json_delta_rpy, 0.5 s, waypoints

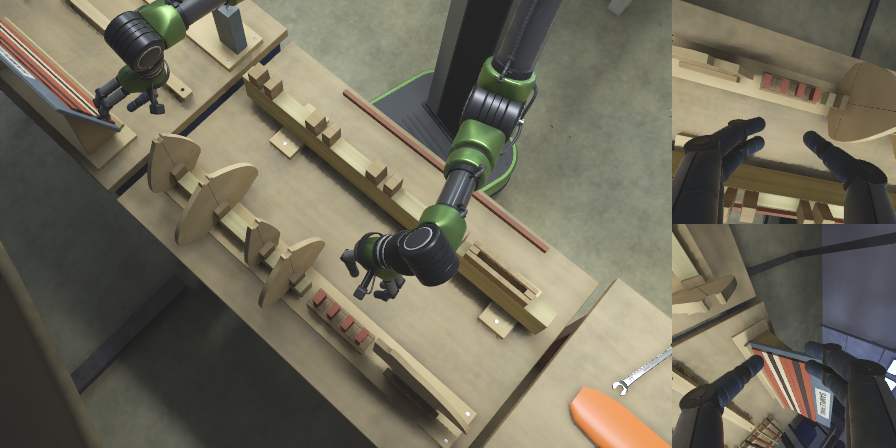R 799 -118 295, 61 -20 -77, 79 7 61, 44, tips 0 -31 146, 12 30 147, -12 30 147. L 568 428 235, 15 1 -99, 42 -91 5, 41, tips 0 30 146, 12 -28 147, -12 -28 147. Base. Camera 783 665 1424, -18 -29 -94, -84 54 -1

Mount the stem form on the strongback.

{"right": {"position": {"x": 0.0, "y": 0.1, "z": 0.0}, "thumb": {"thumb_x": 0.0, "thumb_y": 0.5, "thumb_z": 0.3}, "index": {"index_x": 0.0, "index_y": 0.3, "index_z": 0.1}, "middle": {"middle_x": 0.0, "middle_y": 0.3, "middle_z": 0.1}}, "left": {"position": {"x": -1.8, "y": 150.8, "z": -7.9}, "rotation": {"roll": 1.1, "pitch": 9.3, "yaw": 52.3}, "grip": 0.32, "thumb": {"thumb_x": 0.0, "thumb_y": 0.2, "thumb_z": 0.0}, "index": {"index_x": 0.0, "index_y": 0.6, "index_z": 0.0}, "middle": {"middle_x": 0.0, "middle_y": 0.6, "middle_z": 0.0}}}
